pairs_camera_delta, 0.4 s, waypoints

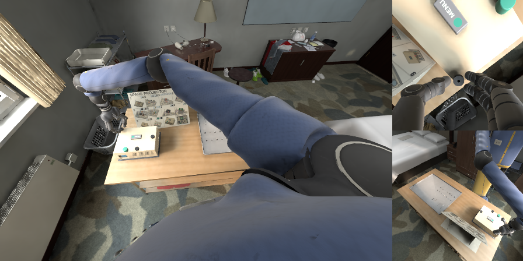R -531 -22 921, 0 60 80, -61 63 -47, 28, tips 0 -26 177, 15 25 178, -15 25 178. Base. Head -26 53. Camera 1651, 0 -60 -80

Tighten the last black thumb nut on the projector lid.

position x=-2 y=+0 z=+0 rotation rx=+0.0 ry=-30.1 rz=-40.0 grip=-1 thumb thumb_x=+0 thumb_y=+0 thumb_z=+0 index index_x=+0 index_y=+0 index_z=+0 middle middle_x=+0 middle_y=+0 middle_z=+0 | base forward=+0 left=+0 turn_left=+0.0
